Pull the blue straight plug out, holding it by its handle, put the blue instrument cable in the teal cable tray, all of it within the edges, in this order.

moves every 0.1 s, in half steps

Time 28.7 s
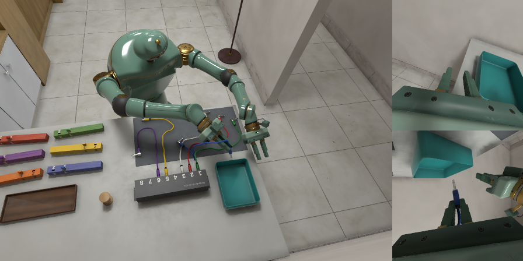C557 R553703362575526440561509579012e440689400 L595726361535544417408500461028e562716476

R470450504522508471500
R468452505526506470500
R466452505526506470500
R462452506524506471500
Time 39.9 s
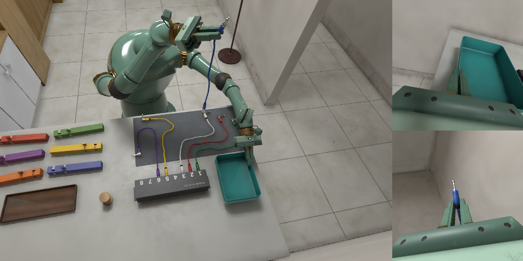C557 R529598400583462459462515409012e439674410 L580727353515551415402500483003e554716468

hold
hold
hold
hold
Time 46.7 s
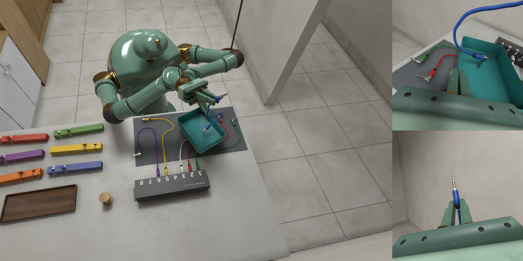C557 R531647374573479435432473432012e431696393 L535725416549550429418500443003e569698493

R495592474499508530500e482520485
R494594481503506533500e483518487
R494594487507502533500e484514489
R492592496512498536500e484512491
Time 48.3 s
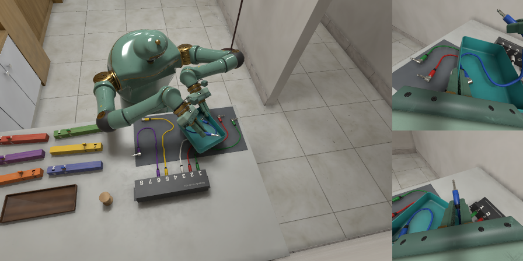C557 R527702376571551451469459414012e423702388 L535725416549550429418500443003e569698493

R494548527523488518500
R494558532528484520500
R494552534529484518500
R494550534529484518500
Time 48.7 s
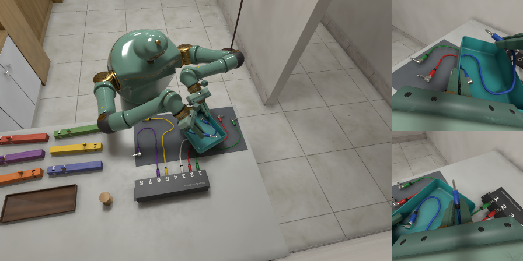C557 R526713382567567468483472405012e424705387 L535725416549550429418500443003e569698493

R496548533530482515500
R496544533530482513500
R497540528527484512500
R497530522522488509500
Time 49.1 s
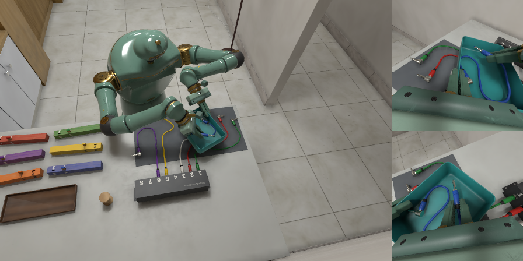C557 R526723388562578492497492400012e426709387 L535725416549550429418500443003e569698493

R497520516516492505500
R497508509
R499502504
hold
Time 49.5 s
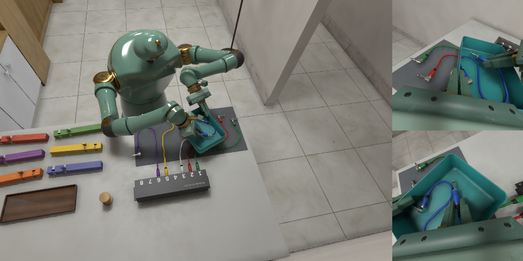C557 R526726390560580500501499400012e426711387 L535725416549550429418500443003e569698493

hold
R498498501500500500513
hold
hold
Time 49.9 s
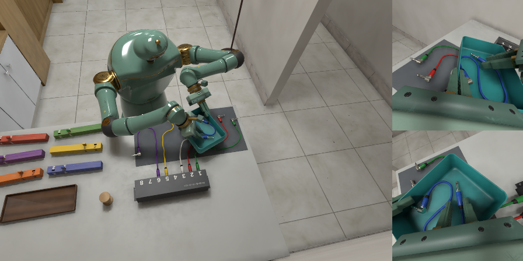C557 R526726390560580500501499400025e426711387 L535725416549550429418500443003e569698493

hold
hold
hold
R499494503
R498480501
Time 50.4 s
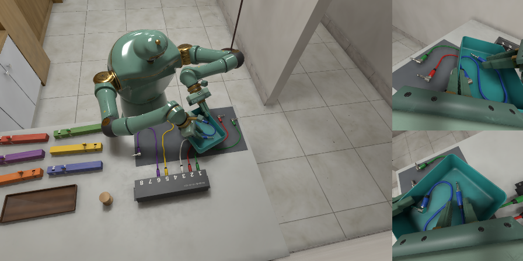C557 R525726390560580500501499400025e426711387 L535725416549550429418500443003e569698493

R496460501
R491436499500502500500
R484418495500504500500
R465414482500512500500
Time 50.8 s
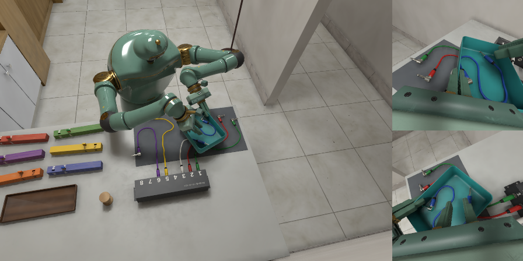C557 R523712389560580499498500400025e426704388 L535725416549550429418500443003e569698493

R447420469500520500500
R435424458500528500500
R430426454498530501500
R428426455498530501500
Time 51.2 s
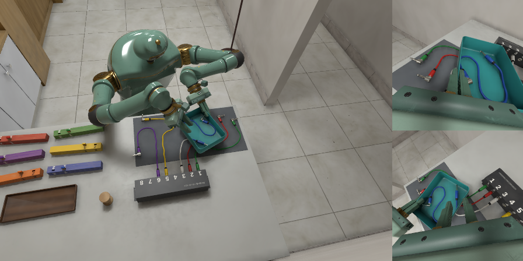C557 R509696380558580486479499402025e418694389 L535725416549550429418500443003e569698493

R430428456501528502500
R444442464501524502500
R459458474500518500500
R478478486
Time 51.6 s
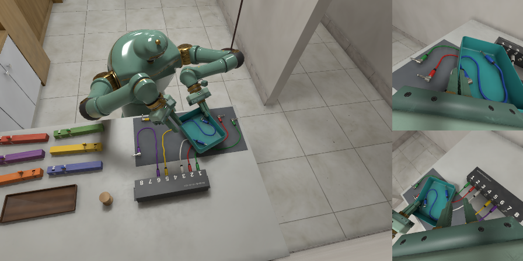C557 R499685372556580478464500407025e411686391 L535725416549550429418500443003e569698493

R492490496
hold
hold
R499498503
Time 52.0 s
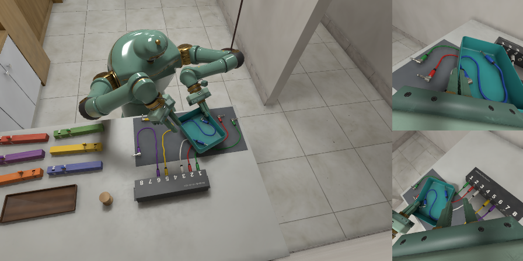C557 R498685372556580478464500407025e411686392 L535725416549550429418500443003e569698493

hold
hold
R499498504
hold
hold
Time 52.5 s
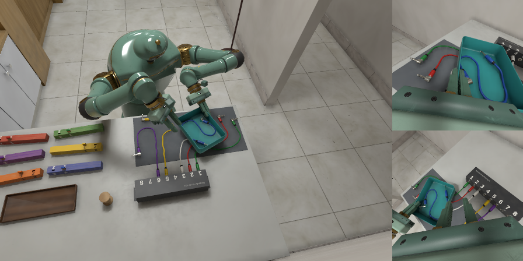C557 R498685373556580478464500407025e411685392 L535725416549550429418500443003e569698493

hold
L508496493498502501500
L521496480498504501500
L538496464498506501500
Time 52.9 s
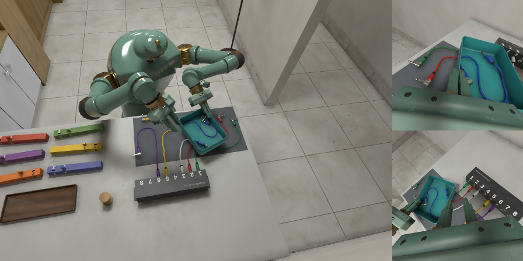C557 R498685373556580478464500407025e411685392 L538725413548551428417500445003e570700493

L555498450498506501500
L562496441497508499500
L567496437497510499500
L567496437497510499500
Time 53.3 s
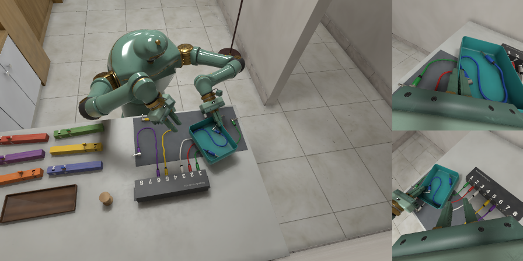C557 R498685373556580478464500407025e411685392 L551725400543551425413500450003e573709495

L567494435497508499500
L562496433498508501500
L557498430496508501500
L548500425496508499500e485508467
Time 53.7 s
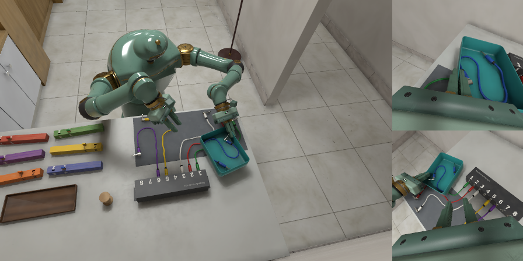C557 R498685373556580478464500407025e411685392 L565725385538551423411500455003e573714492

L540500419497506499500
R498498501 L533502415497506499500
L529504412498506501500
L531504411498506501500
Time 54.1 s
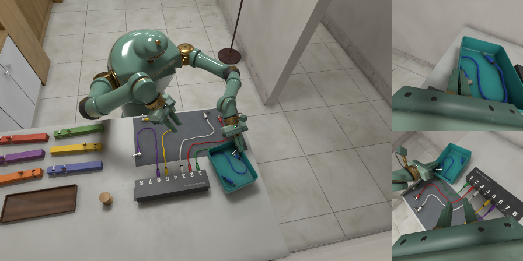C557 R498685372555580478464500407025e411685392 L573727367535551422409500459003e566715481

L530504414
L526508421496504499500
L521512430496504499500
L514518447
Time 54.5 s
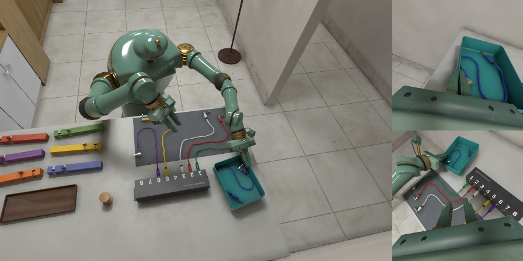C557 R498685372555580478464500407025e411685392 L579730351533551420407500462003e553716467

R499498503 L508522461
L504520475
L501516485
L498510494
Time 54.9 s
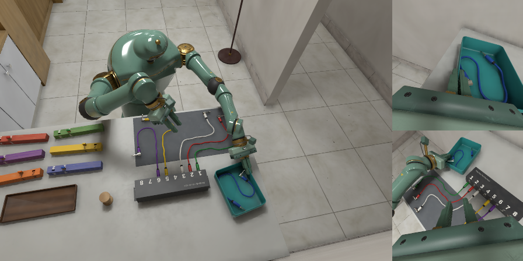C557 R498685372556580478464500407025e411685392 L580735346533550420407500462003e544717460

L497504499
hold
hold
L500498500500500500533
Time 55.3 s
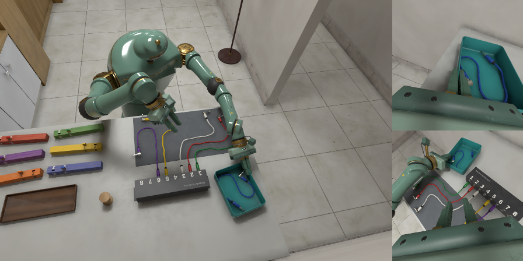C557 R498685372556580478464500407025e411685392 L580736346533550420408500462005e544717460

hold
hold
hold
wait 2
L497494505
